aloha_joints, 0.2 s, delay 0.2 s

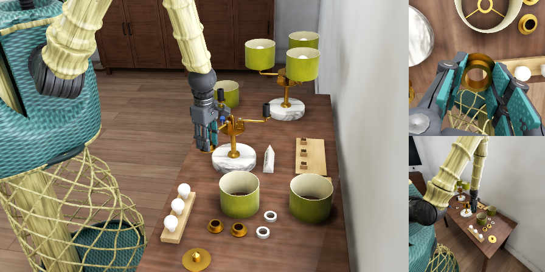R joints 155 25 -17 139 -59 -17 94, 450 -400 237, -1 0 -100, -88 -47 1, 35. Torso joints 689. Base. Camera 0 -1370 937, 35 77 -53, 89 -46 -7
[2.701, 0.444, -0.291, 2.420, -1.031, -0.301, 1.632, 0.32, 0.689, 0.000, 0.000, 0.000]

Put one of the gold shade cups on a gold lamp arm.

[2.830, 0.468, -0.125, 2.368, -0.850, -0.540, 1.620, 0.23, 0.689, 0.000, 0.000, 0.000]
